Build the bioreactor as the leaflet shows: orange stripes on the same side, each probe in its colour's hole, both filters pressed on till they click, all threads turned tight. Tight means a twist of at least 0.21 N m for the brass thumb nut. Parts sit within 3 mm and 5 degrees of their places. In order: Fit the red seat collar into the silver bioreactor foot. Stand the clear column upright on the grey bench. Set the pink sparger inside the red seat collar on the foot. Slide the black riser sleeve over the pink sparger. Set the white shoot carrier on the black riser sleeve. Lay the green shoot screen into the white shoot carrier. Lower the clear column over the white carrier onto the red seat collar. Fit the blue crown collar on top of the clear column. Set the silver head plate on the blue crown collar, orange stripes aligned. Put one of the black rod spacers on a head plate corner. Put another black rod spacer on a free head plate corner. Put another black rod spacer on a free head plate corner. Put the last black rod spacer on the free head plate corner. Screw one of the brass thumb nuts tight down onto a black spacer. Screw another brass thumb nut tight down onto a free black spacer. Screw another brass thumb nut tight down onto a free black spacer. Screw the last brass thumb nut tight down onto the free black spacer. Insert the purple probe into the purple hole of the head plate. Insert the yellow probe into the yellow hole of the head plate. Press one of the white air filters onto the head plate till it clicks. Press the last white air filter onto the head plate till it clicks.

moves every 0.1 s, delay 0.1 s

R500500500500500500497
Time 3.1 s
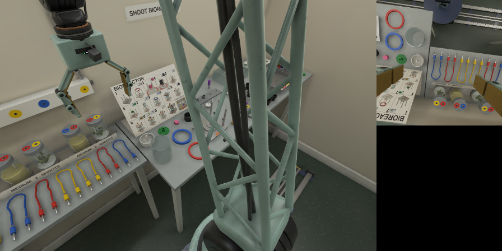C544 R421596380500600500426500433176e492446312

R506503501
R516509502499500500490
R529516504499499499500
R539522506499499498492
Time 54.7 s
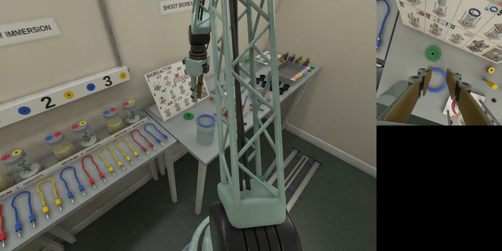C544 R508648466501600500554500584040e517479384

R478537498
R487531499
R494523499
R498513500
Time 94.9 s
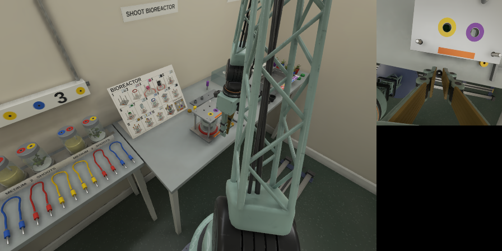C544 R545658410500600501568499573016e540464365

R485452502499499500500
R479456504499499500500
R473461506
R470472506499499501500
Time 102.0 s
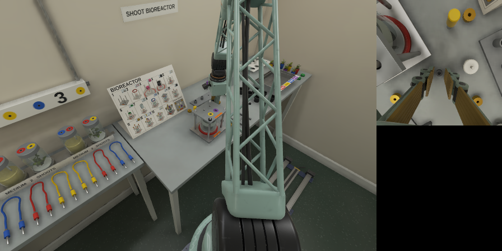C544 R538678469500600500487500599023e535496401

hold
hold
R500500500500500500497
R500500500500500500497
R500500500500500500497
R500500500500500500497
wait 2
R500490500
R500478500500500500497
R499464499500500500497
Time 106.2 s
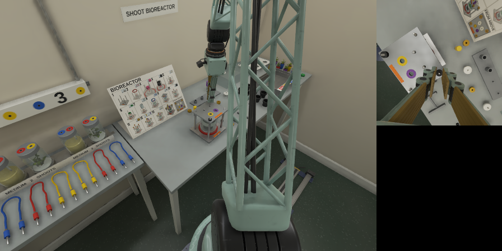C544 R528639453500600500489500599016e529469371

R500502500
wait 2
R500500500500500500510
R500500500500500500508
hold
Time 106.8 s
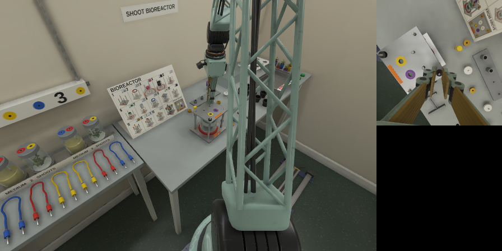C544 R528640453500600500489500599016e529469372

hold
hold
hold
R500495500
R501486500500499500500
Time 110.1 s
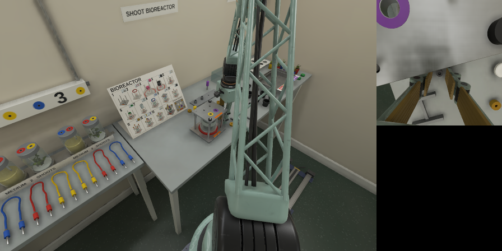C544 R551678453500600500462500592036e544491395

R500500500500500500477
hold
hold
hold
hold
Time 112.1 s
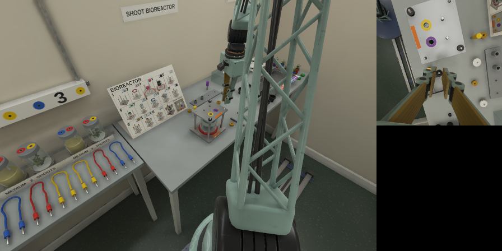C544 R550635448500600502463499593017e540466368

R495484472
R496498479
R498505487
R499506494
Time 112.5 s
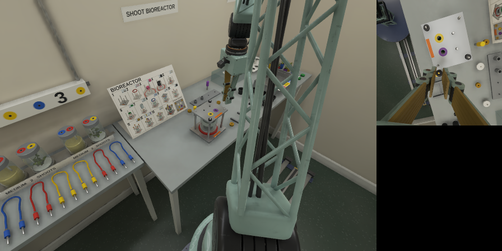C544 R548630438500600501463499593017e538459357

hold
hold
hold
R496507499
R494513498
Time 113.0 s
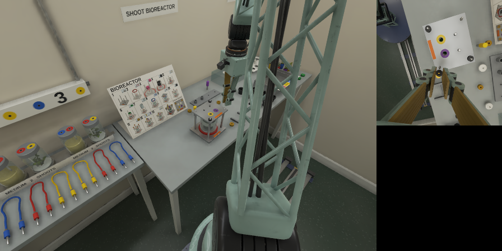C544 R548631436500600499463501593017e539460357

R495514498
R498509499
R500507500
R501508500
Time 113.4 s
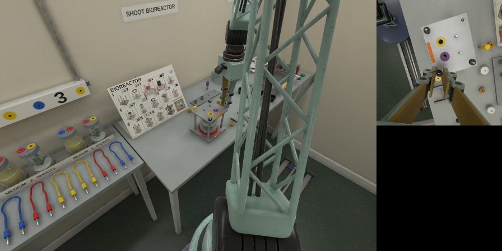C544 R546636436500600499463501593017e538461360

R500509500
R500510500
R500507500
hold
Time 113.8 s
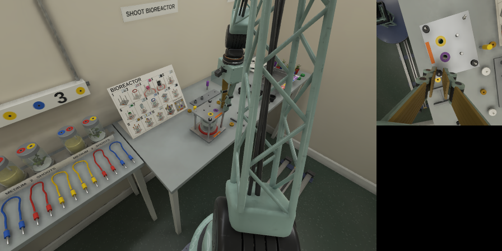C544 R546639436500600499463501593017e538463362

hold
R500500500500501500510
R500500500500501500507
hold
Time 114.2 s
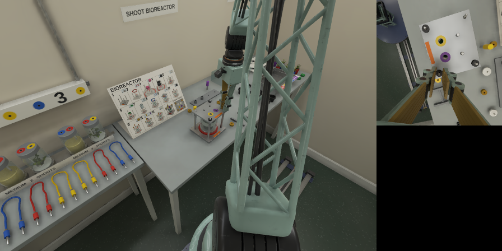C544 R546640436500600500464501593018e538463363

hold
R500495501
R501485501
R505479505
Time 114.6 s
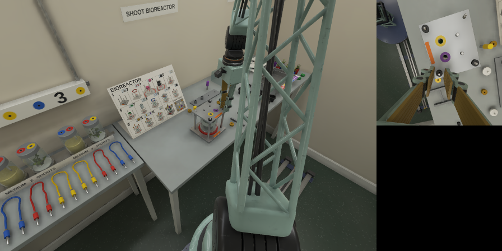C544 R546639436500600500464500593027e538463362

R512480512
R520489522500499500504
R529497530
R534506536500500500506
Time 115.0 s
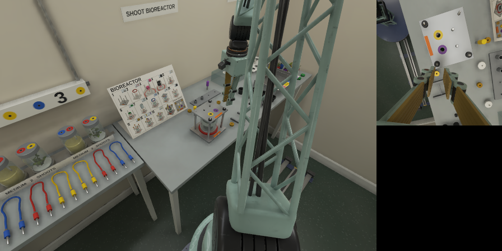C544 R551631441500600500464500593024e540462360

R536513537
R535517537501500499503
R534519536
R534521536
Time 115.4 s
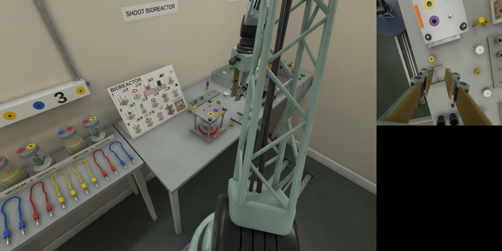C544 R565636456499600499463501593033e549471373

R534522535
R534524535502500499500
R533525535
R532527534502499499503
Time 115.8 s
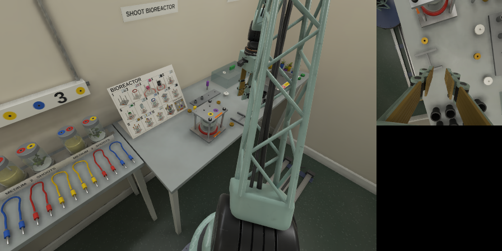C544 R580644472499600498463501593033e558484386

R531527533
R531528533
R532529533
R529529530
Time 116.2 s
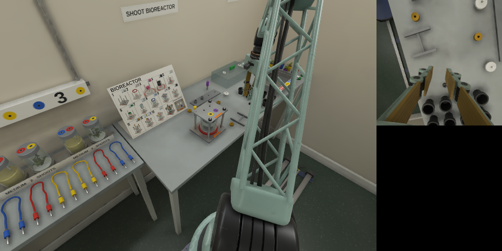C544 R593656486499600498462502593036e567499398

R524528526
R518524519
R511518512
R505511507
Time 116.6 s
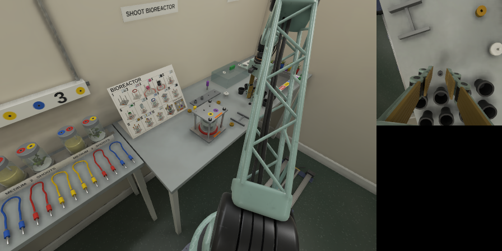C544 R604667497499600498462502593036e574515407

R501505502
hold
hold
hold
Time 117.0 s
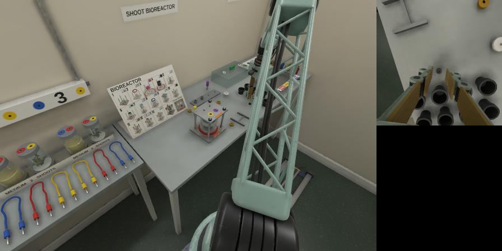C544 R605670498500600499462500593036e574517408

R502507501
R503512501
R502515500
R500511499
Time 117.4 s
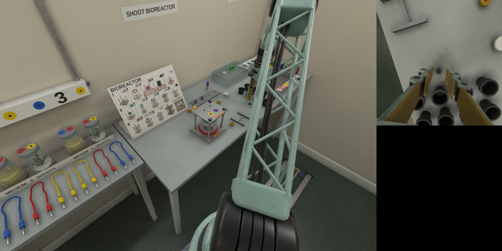C544 R606673499500600500462500593036e575518409

R500509500
R500508501
R500505500
R500502500
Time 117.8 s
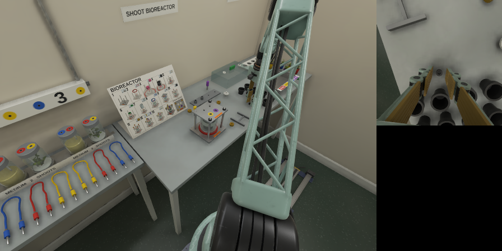C544 R606677499500600500462500593036e575521410

hold
R500500500500500500477
hold
hold
hold
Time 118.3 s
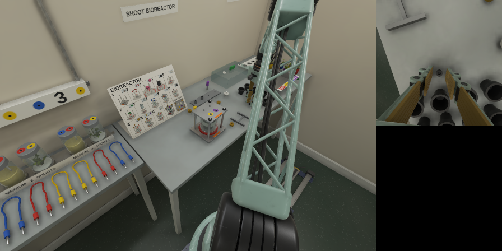C544 R606677499500600500462500593036e576521410

hold
hold
hold
R500500500500500500496
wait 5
R499489499
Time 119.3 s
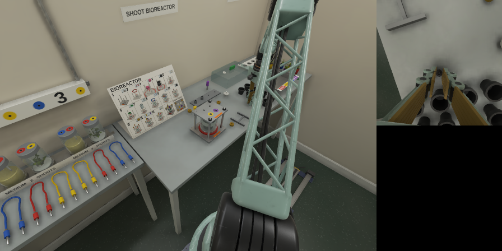C544 R606677499500600500462500593016e576521410

R496477497
R487466491
R477464485
R468464479
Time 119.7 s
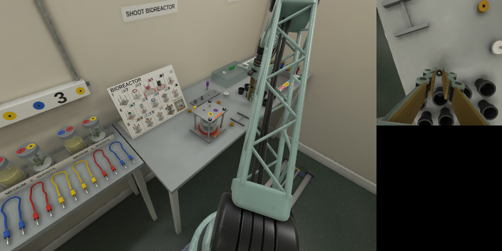C544 R602667496500600501462499593016e573514406

R464467476
R461471474
R460474473
R460476472
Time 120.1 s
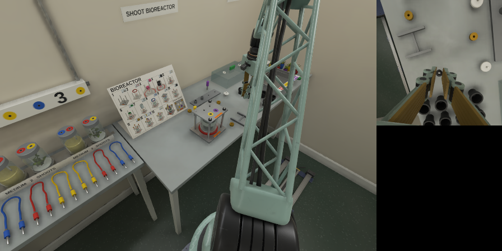C544 R587654485501600502462499593016e563496397

R459477472
R458479472
R458480472
R457482471498501501500
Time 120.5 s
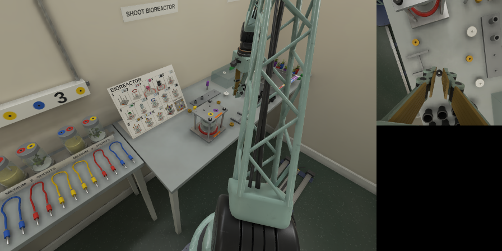C544 R569644473501600502462499593016e552483386

R457482471
R457483471
R457484471
R456485471
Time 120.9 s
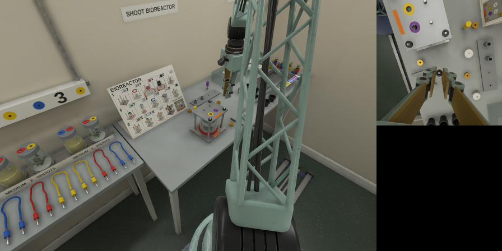C544 R551636461502600502463499593016e541472375

R456486471
R456488470
R455489470
R455491470
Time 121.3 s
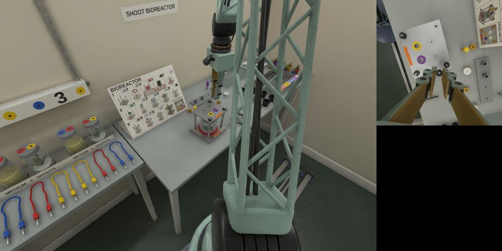C544 R532631448502600502463499593016e531464364

R456493471
R460497473
R465501477498501502500
R476505485
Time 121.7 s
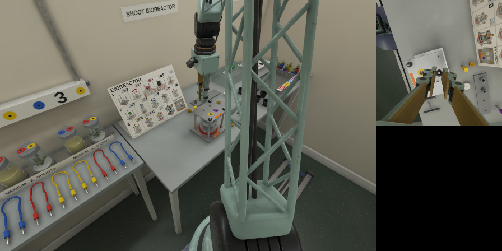C544 R514628436502600502463499593016e522458355

R486508491
R495507497
R499503499
hold
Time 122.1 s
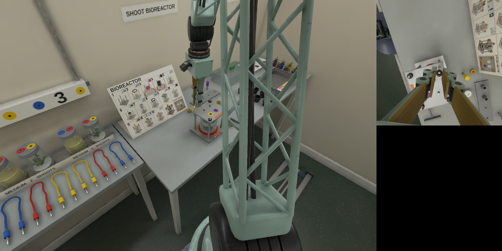C544 R509631432500600500464500593016e519458354

hold
R497507499
R494512498
R495513499
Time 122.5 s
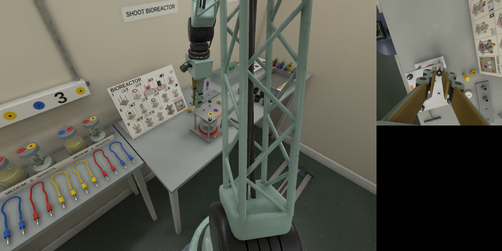C544 R508632432500600500464500593016e519458355

R498510499
R500509500
R500508500
R500508499
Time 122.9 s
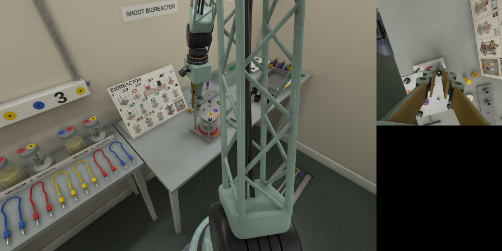C544 R507637432500600500464500593016e518460358

R500509500
R500507501
hold
hold
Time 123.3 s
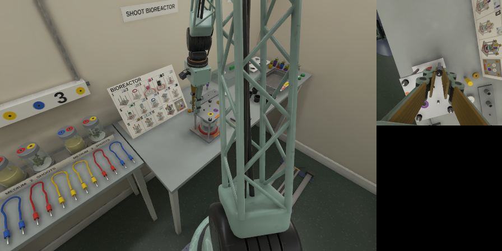C544 R507640432500600500464500593016e517462360

R500501500500500500513
hold
hold
hold
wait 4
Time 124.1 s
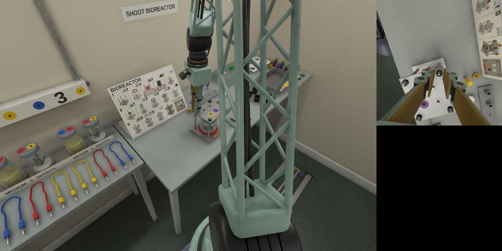C544 R507640432500600500464500593029e517462360

R500494500500499500500
R501484501500498500500
R504476507500494500500
R510475516500485500503
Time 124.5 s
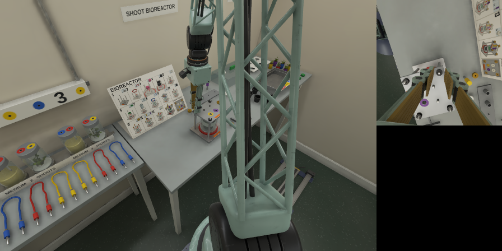C544 R508637432500600500463500593030e518461358

R516482524499477500505
R520489531500471500500
R522497536500467500504
R523502536500465499500
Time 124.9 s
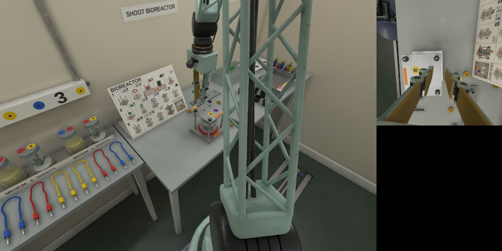C544 R513628441500600500436500577035e521460358

R524505537501466499503
R523508536501466500500
R524511536501466500503
R523514536502466499500
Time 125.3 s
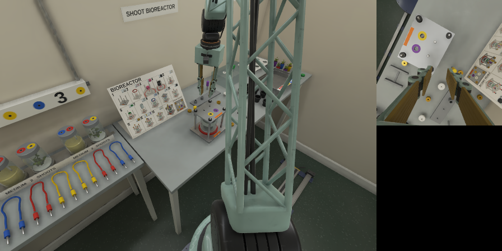C544 R523630457499600499406500535042e526467370

R523515535502466499500
R523517535502467499500
R524519536502467499500
R523521536502466500500
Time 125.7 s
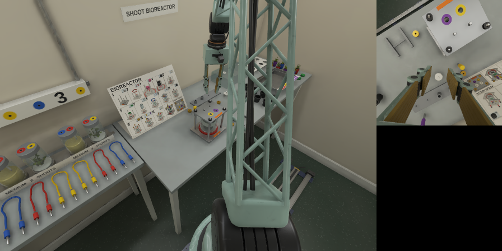C544 R533636472500600498401499485045e531477382

R523524536502466500500
R523528536502466499500
R522532534502467499500
R521536533502469499500
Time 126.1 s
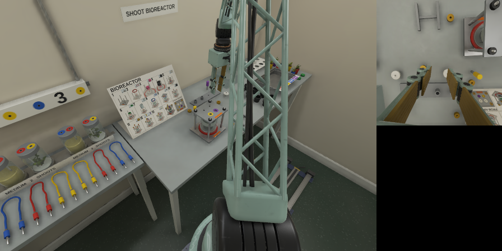C544 R542646488499600498422498438045e537490395

R518539528502475500500
R512539520503482500500
R507533511503490499500
R503524504
